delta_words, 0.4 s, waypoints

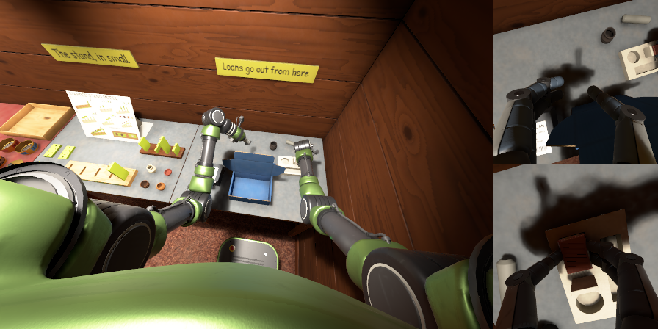R 345 881 527, 23 97 -7, -28 0 -96, 36, tips 0 -27 145, 12 24 146, -12 28 146. L -27 683 532, 19 91 36, 88 0 -47, 35, tips 0 27 145, 12 -26 147, -12 -26 147. Base. Head 8 60. Camera 1725, 0 87 50, 100 0 0

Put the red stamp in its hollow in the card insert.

R right 0 open 8t500497500i500504500m500504500 L right 0 open 1t500500500i500500500m500500500 B500500500
